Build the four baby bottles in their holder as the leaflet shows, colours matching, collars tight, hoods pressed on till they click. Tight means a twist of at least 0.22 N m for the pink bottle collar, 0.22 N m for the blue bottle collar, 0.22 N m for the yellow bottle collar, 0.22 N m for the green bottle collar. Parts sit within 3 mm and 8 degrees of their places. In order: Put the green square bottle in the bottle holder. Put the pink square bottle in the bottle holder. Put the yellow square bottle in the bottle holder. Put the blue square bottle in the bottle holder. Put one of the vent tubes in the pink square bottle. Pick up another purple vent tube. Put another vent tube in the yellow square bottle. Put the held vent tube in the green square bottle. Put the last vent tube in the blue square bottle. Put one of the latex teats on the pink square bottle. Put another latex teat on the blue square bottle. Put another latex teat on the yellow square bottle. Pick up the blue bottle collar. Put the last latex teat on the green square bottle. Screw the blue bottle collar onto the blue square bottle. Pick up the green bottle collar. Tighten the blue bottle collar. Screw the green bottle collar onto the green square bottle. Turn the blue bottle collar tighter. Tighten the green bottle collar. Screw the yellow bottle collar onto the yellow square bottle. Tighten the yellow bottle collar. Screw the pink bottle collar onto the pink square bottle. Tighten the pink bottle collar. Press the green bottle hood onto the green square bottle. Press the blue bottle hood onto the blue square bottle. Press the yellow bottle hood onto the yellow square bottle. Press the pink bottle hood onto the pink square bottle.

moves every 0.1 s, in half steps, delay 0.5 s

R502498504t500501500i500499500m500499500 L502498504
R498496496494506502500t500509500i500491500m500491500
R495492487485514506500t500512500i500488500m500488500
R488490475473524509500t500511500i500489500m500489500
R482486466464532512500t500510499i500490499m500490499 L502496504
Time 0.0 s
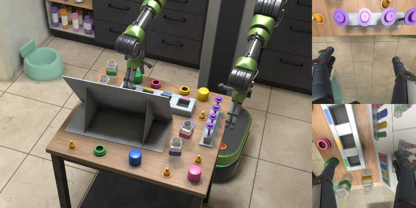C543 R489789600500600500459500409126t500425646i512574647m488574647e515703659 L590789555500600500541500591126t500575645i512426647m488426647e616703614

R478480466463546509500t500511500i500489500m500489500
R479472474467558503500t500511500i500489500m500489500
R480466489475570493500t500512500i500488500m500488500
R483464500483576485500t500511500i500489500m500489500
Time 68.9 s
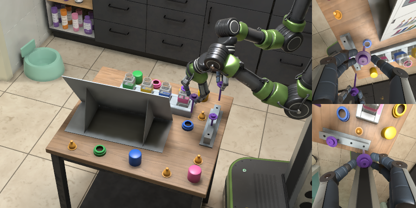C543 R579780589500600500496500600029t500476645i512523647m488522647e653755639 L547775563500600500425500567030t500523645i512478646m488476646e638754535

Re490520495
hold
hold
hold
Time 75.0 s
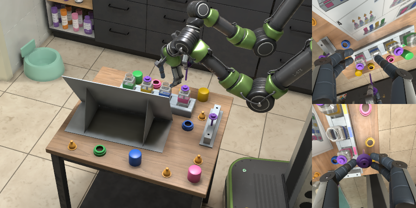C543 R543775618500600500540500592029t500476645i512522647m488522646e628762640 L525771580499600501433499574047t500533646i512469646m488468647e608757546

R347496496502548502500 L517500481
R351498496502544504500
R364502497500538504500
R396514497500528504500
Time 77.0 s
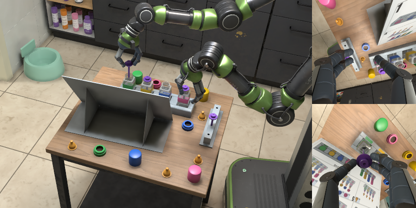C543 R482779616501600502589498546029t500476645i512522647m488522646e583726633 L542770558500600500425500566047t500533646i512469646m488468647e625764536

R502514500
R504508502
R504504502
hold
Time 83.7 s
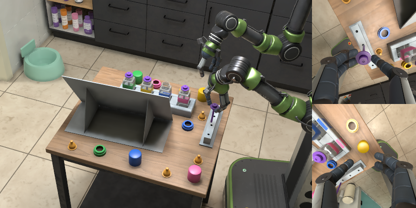C543 R568785616500600500576500566047t500468646i512531647m488531646e657768642 L569784563500600500432500574029t500524646i512479646m488477647e655768531

L390480599500508502500
L392488595502508502500
L396496591502506502500
L411506578502504502500
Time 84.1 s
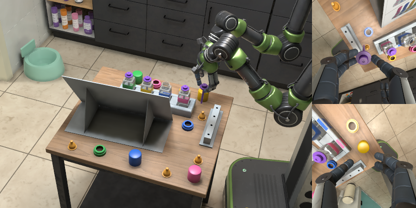C543 R567785616500600500576500566047t500468646i512531647m488531646e657768642 L556768574501600500436501577029t500524646i512479647m488477647e631766539

L433520556
L460526535
L483520515500502502500
hold
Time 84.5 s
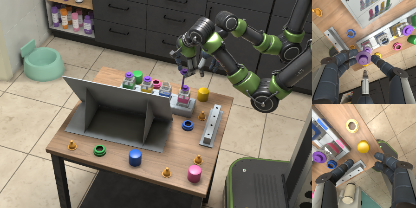C543 R568785616500600500576500566047t500468646i512531647m488531646e657768642 L536765591501600499441501580029t500524645i512479647m488477647e612758549

hold
L502500498502500502500
hold
hold
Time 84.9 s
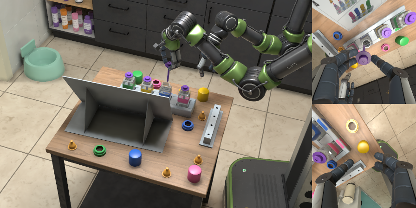C543 R567785616500600500575500566047t500468646i512531647m488531646e657768642 L523767602501600499442501581029t500524645i512479647m488477647e602751556

L500516502500500498500
L498534502500500496500
L500560502
L500578500500500498500
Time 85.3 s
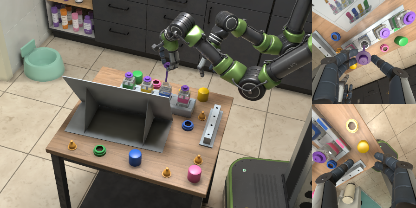C543 R568785616500600500575500566047t500468646i512531647m488531646e657768642 L522768603501600500443501582029t500524645i512479647m488477647e602751556

L502584500
L502578500
L502562498
L502548498
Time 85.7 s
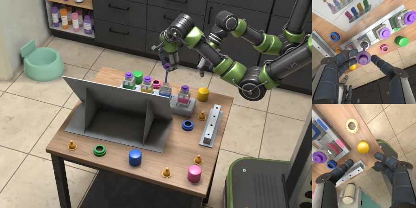C543 R568785616500600500576500566047t500468646i512531647m488531646e657768642 L522771603501600500443501582029t500524645i512479647m488477647e602751556

L502532498
L502522500
L502514500
L502510500
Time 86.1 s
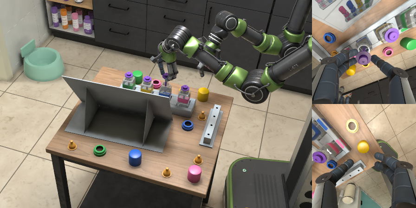C543 R567785616500600500576500566047t500468646i512531647m488531646e657768642 L522784604503600500443502582029t500524645i512479647m488477647e605753554

hold
hold
hold
Rt500502500i500498500m500499500 Lt500498500i500502500m500503499
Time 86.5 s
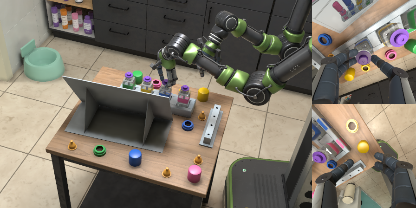C543 R568785616500600500576500566047t500468646i512531647m488531646e657768642 L522791603503600500443502582029t500524645i512479647m488477647e607754553

Rt500507499i500494499m500495500 L502500500500502500500t500499500i500500501m500501500
Rt500503500i500498500m500498500 Lt500501500i500498500m500498500
Rt500508498i500494499m500494499 L502500500500500500500t500503500i500497500m500497500
Rt500498500i500501500m500501500 L502498500500498500500t500504500i500496500m500496500
Rm500501500 L502492498t500508500i500492500m500492500
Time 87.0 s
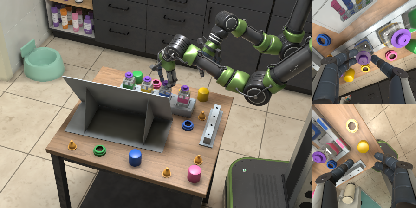C543 R568785616500600500575500566047t500468646i512531647m488531646e657768642 L522793603502600500443501582029t500523645i512479647m488477647e607755553

L504468498t500506500
L505442492m500496500
L516416465500494500500m500499499
R502498496500498500500 L528408432500490500500
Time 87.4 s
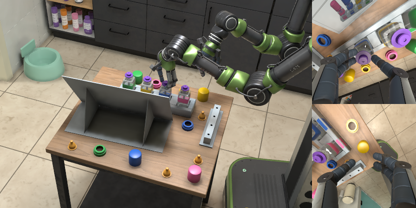C543 R567785616500600500576500566038t500473645i512528646m488528646e657768642 L522793603502600500443502582033t500525646i512477647m488475647e607755553

R500500476500486500500 L542424399500484500500
R497500452500472500500 L550450375500480500500
R493504428500456500500 L555476362500476500500
R490508412500444500500 L557492356498472500500
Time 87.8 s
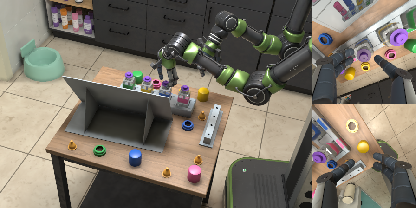C543 R567785616500600500576500566041t500470645i512528646m488529646e657768642 L522789603502600500443502582046t500532646i512470647m488468647e607754553

R488518405500434500500 L559504356498470500500
R490528404498430500500 L559510356498468500500
R490544408498428500500 L559520358498468500500
R493560416498428500500 L559528358498466500500
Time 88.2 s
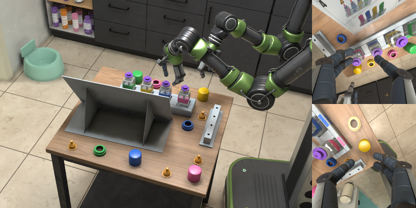C543 R567785613500600500571500571042t500470645i512529646m488529646e656768641 L528775589502600500436501577047t500532646i512469647m488469647e611758548

R494578434498434500500 L557540362498464500500
R495588452498444500500 L556552366498464500500
R498580472498462500500 L550572379498466500500
R501566488498476500500 L545590393498468500500
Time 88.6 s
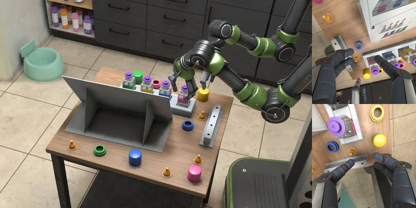C543 R565788598500600501541499591042t500470645i512529646m488529646e647767638 L537775564501600501424500565047t500532646i512469647m488468647e623764538

R502540498 L537608415498474500500
L528616440498480500500
L518606465498488500500
L509584483
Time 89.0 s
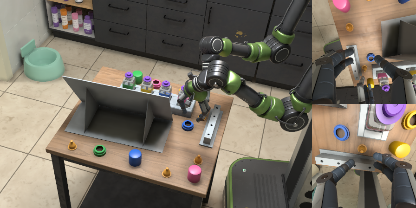C543 R563801585500600501501499600042t500470645i512529646m488529646e641765634 L547781540500600501412500548047t500532646i512469647m488468647e638767532

L504550496498498502500
L502524500
hold
hold
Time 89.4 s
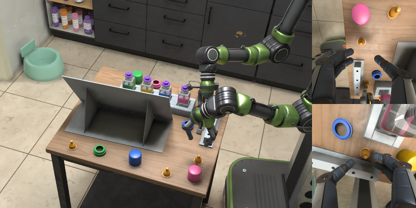C543 R563809583500600500491500600042t500470645i512529646m488529646e641765634 L553798524500600501405500533047t500532646i512469647m488468647e651768533

hold
R504516502 L502516502t500499500i500501500
R504534504 L502532502t500495499i500504499m500503500
R504550506 L504546502t500498500i500502500
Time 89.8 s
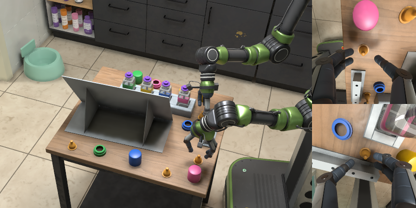C543 R563810583500600500491500600042t500470645i512529646m488529646e641765634 L554810522500600500405500530047t500532646i512469647m488468647e654768533

R502552504 L502548502t500495499i500504499m500504499
R502544502 L502540502t500501500i500499500m500501500
R502530502 L502528502t500501500i500499500
R502516502 L502516500i500499500
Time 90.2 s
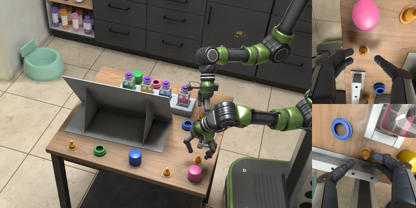C543 R563811583500600500491500600042t500470645i512529646m488529646e641765634 L554811522500600500405500530047t500532646i512469647m488468647e655768533

hold
hold
hold
Rt500504500i500496500m500497500 Lt500496500i500504500m500504500
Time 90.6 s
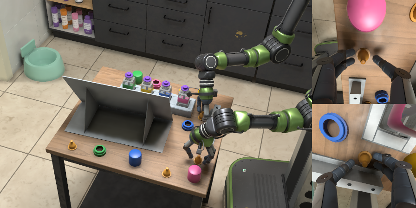C543 R564819584500600500491500600042t500470645i512529646m488529646e642765634 L554819522500600500405500530040t500529645i512472646m488472646e655768533

Rm500496500 L502498502m500505500
Rt500504500i500495500m500496500 Lt500495500i500505500
Rt500504500i500496500m500496500 Lt500496500i500504500m500505500
Rt500504500i500496500m500496500 Lt500496500i500504500m500505500
R502498500t500504500i500496500m500496500 Lt500496500i500504500m500505500
Rt500504500i500496500m500496500 Lt500496500i500504500m500505500
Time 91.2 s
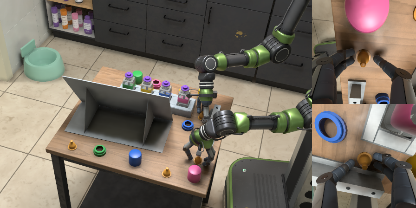C543 R564821584500600500491500600041t500471645i512528646m488529646e642766634 L554821522500600500405500530041t500529645i512472646m488472646e656768534

Rt500504500i500496500m500496500 Lt500496500i500504500m500505500
Rt500504500i500496500m500496500 Lt500496500i500504500m500505500
Rt500504500i500499500m500496500 Lt500501500i500504500m500500499
Rt500499500i500501500m500496500 Li500504500m500500499
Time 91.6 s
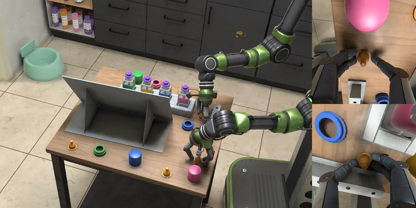C543 R564821584500600500491500600030t500476645i512523646m488524646e642766634 L554821522500600500405500530030t500524645i512477646m488478646e656768534

Rt500501500i500499500m500501500 Li500504500
Rt500504499i500496499m500499499 Li500505500
Rt500508498i500494499m500497499 Lt500497499i500501499m500501500
Rt500505498i500496499 Lt500493498i500503498m500504499
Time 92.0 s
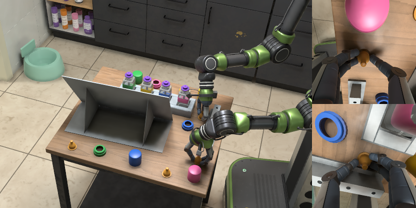C543 R564821584500600500491500600022t500480645i512519647m488519646e642766634 L554821522500600500405500530022t500520646i512482646m488481647e656768534

Rt500505498i500495498 Lt500490497i500505498m500506499
R502496502i500494498m500496499 L502494500
R502472502 L502470502i500506498m500506498
R504444504t500505499m500496499 L502438504t500496499i500505499m500504499
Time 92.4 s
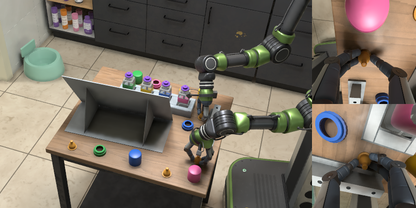C543 R564821584500600500491500600021t500481646i512519647m488518646e642766634 L554821522500600500405500530022t500522645i512485647m488481646e656768534

R509406509500502500500m500496499 L499402516500504498500
R519384519500506500500 L496376530500508498500
R532374538500510500500t500506498i500494499m500495499 L493368555498516498500
R548382557500514500500t500507497i500494498m500495498 L491374575498522498500t500495498i500505498m500504498
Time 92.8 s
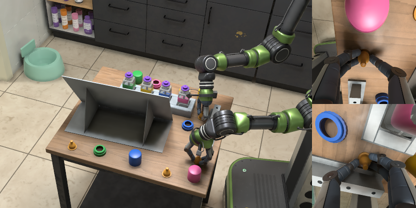C543 R564821584500600500491500600019t500482645i512518646m488518646e642766634 L554821522500600500405500530019t500519645i512485646m488482646e656768534

R563402578500518500500i500493498m500494498 L486392601500530496500t500494498m500505498
R576424593500520498500t500508498 L483408617500534496500i500506498
R581448601502522498500t500507498 L480426632500536496500t500493498m500505499
R581468599502522498500 L481440640498538496500
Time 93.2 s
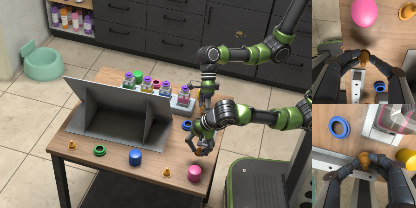C543 R565807585500600500492500600018t500482645i512518646m488517646e643766635 L554807524500600500405500532018t500519645i512485646m488483646e654768533

R570484584502520498500 L479454646500538496500
R554492563502516500500 L477466648500538496500
R532498538502510500500 L478476650500536498500
L477484648500534498500
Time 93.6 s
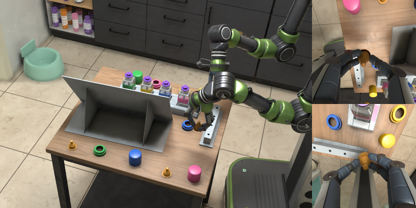C543 R574789597499600499502501600017t500483645i512517646m488516646e651767639 L551787539501600499411502546018t500519645i512486646m488483646e644768532

L479490644500530498500
L480496634500526498500i500506498m500506498
L487512603500520500500
L492524569502514500500
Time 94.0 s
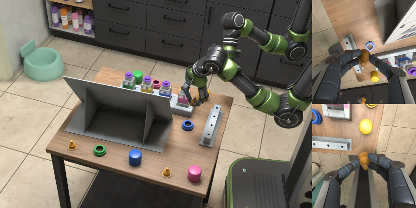C543 R586785612500600499514501599016t500483645i512517646m488516646e665768643 L547778564503600497424504565017t500518645i512486646m488483646e631766537

L496524534
hold
L500504502t500496500i500504499m500504499
hold
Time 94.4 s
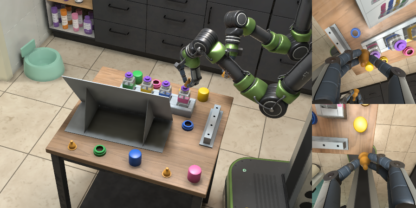C543 R588785614500600500516500599016t500483645i512517646m488516646e667768643 L543776589504600495438507578017t500518645i512486646m488484646e621762546

Lt500496499
R502498500
L502504498
L504508498502500502500
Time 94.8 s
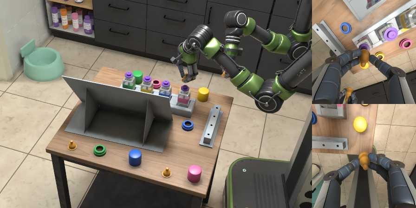C543 R588785614500600500516500599016t500483645i512517646m488516646e667768643 L542780598504600495443507582016t500518645i512486646m488484646e619761550

L504512496
L504512496502500502500
L502512496502500502500
L502512496
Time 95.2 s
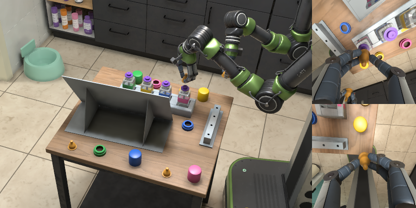C543 R588785614500600500516500599016t500484645i512517646m488516646e667768643 L542780598504600495443506582017t500519645i512486646m488484646e619761550

L502512496502500502500
L504514498
L504514498
L504514500
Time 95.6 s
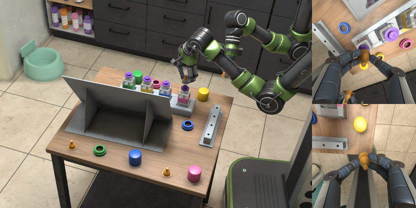C543 R588785614500600500516500599016t500484645i512517646m488516646e667768643 L542782597503600496443505582017t500519645i512486646m488484646e620761549

L502512500
L502512500
L502512500
L502514500
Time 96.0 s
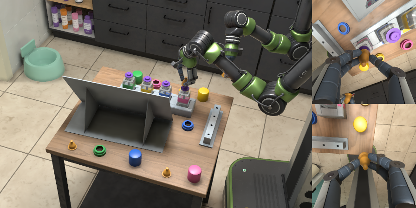C543 R588785614500600500516500599016t500484645i512517646m488516646e667768643 L542784597502600497443504582017t500519645i512486646m488484646e622762548

L502514500
L502518498t500495498
Lt500494498i500505498m500505498
Lt500493498i500506498m500506498
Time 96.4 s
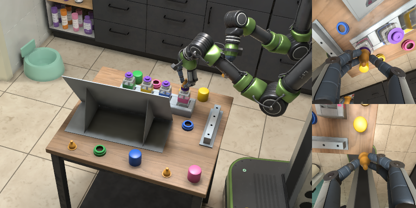C543 R588785614500600500516500599016t500484645i512517646m488516646e667768643 L542787597502600497443504582017t500519645i512486646m488484646e623762547

Lt500495499i500505498m500505498
hold
hold
L502498500t500493498
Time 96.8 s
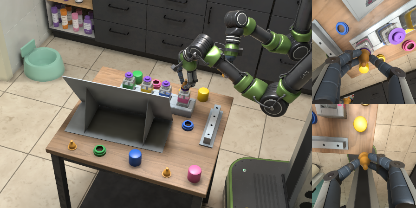C543 R588785614500600500516500599016t500484645i512517646m488516646e667768643 L542788597502600497442503582017t500518645i512486646m488484646e623762547

hold
hold
hold
L502500500t500496499i500504499m500504499
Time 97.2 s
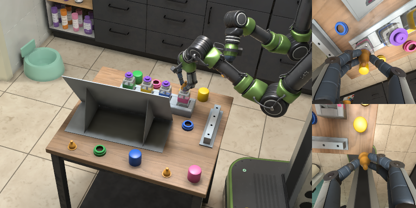C543 R588785614500600500516500599016t500484645i512517646m488516646e667768643 L542790597502600497442504582018t500519645i512486646m488484646e623763547

L502502500500502500500t500499500i500501500m500501500
Lt500501500i500499500m500499500
L502500498500500500500t500502500i500498500m500498500
Lt500504500i500496500m500496500
L502494498t500505500i500494500m500495500
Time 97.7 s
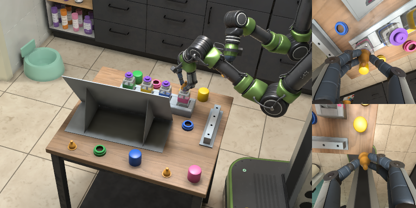C543 R588785614500600500516500599016t500484645i512517646m488516646e667768643 L542790597502600497443504582017t500519645i512486646m488484646e623763547

L502468500t500510500i500485500m500490500
L504436496500498500500t500507500
L514406471500494500500i500492500
R500496498 L528394440500490500500i500497501
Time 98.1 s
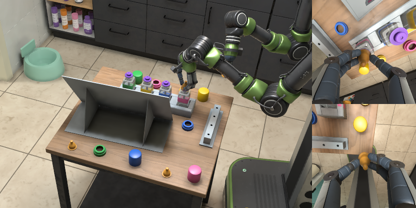C543 R588785614500600500516500599016t500484645i512517646m488516646e667768643 L542790597502600497443504582021t500521645i512485646m488482646e623763547

R486482497500502500500 L546412403500484500500
R465466492500504500500 L556440376502478500500
R429458487502506500500 L563468358500472500500
R399462480504508500500 L561486352500468500500
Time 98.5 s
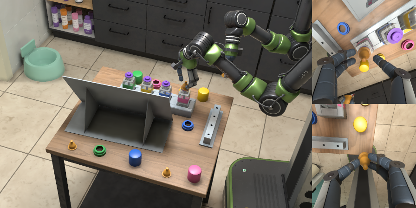C543 R588785614500600500516500599016t500484645i512517646m488516646e667768643 L542783596502600497442503582040t500530645i512472646m488473646e622762547

R374470476504510500500 L550496346500464500500
R364478475504510498500 L534500344500458500500
R362484475504510500500 L508500343498454500500
R362490475504508500500 L482500345498452500500
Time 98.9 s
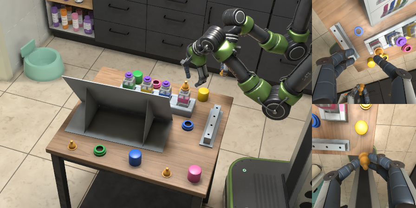C543 R584782614500600500517500598016t500484645i512517646m488516646e663768643 L550769580502600499434502575042t500530645i512470647m488471646e624763543

R362494477504508502500 L450500353498456500500
R364496477502508502500 L423500363498460500500
R368500476502508502500 L402506376498466500500
R380506480502506502500 L391516387498470502500
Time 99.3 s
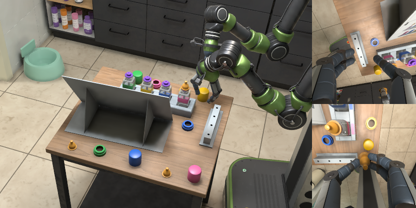C543 R562777610501600503523497597016t500484645i512517646m488516646e642766639 L557768554501600500419501559042t500530645i512470647m488471646e636767535

R409516484 L391540397498474502500
R441524490500502502500 L400568408498478502500
R472520496 L419600425498484502500
L438624444498488504500
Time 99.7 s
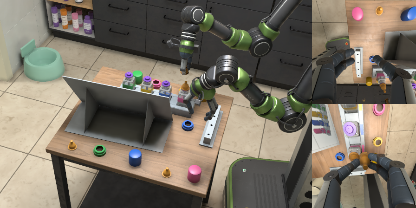C543 R538776605502600505528495596016t500484645i512517646m488516646e621758635 L548768529502600500407501536042t500530645i512470647m488471646e633766531

L460640463
L475642478498496504500
L489626489
L496598496498498502500
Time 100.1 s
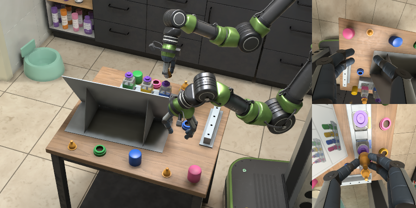C543 R523779602503600506530494595016t500484645i512517646m488516646e608750632 L529776511502600501402502522042t500530645i512470647m488471646e620763525

L500560500
hold
hold
hold
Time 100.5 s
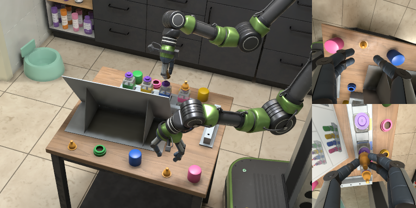C543 R522780602502600506530494595016t500484645i512517646m488516646e607750632 L522799505501600501402501518042t500530645i512471647m488471646e620762524

hold
Rt500506498i500492497m500494498
hold
hold
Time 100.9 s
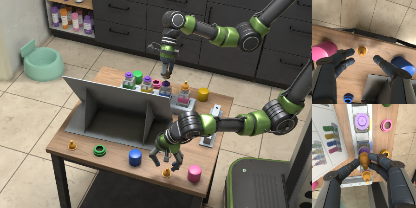C543 R522780602502600505530494595016t500484645i512517646m488516646e607750632 L521810504500600500401500517042t500530645i512471647m488471646e622763524

L502498502
hold
hold
R502502502 L504500504
R504506502 L508502503
